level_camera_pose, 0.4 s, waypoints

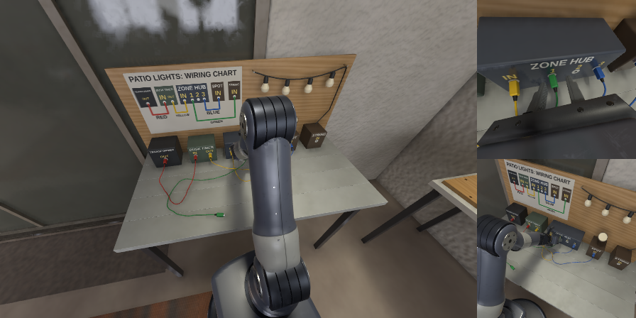R 36 575 654, 16 65 75, 93 -36 12, 39. Camera 661, -1 70 71, 100 1 0
R509644414516565575593464512039

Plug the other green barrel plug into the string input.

R504639398529565570595471487039
